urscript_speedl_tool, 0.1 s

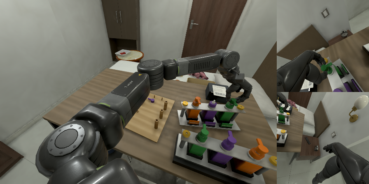R 483 206 -149, 0 100 0, 81 0 59, 96, tips 15 -12 123, 21 106 124, 4 106 125, -13 107 122, -28 104 102. L 440 386 411, 1 100 0, -99 1 15, 21, tips 15 -32 123, 24 -68 125, 6 -67 125, -10 -43 56, -22 -41 51. Base. Head 54 37. Camera 1397, -2 62 78, 100 3 0

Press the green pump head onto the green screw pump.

speedl(in_tool([0.000, 0.000, 0.000, 0.00, 0.00, 0.00]), a=5) # right
rq_move(0) # right
set_thumb([0.000, 0.000, 0.000]) # right
set_index([0.000, 0.000, 0.000]) # right
set_middle([0.000, 0.000, 0.000]) # right
set_ring([0.000, 0.000, 0.000]) # right
set_little([0.000, 0.000, 0.000]) # right
speedl(in_tool([0.000, 0.000, 0.000, 0.00, 0.00, 0.00]), a=5) # left
rq_move(187) # left
set_thumb([0.000, 0.000, 0.000]) # left
set_index([0.000, 0.000, 0.000]) # left
set_middle([0.000, 0.000, 0.000]) # left
set_ring([0.000, 0.000, 0.000]) # left
set_little([0.000, 0.000, 0.000]) # left
set_base([0.000, 0.000, 0.00])
set_head([0.00, 0.00])
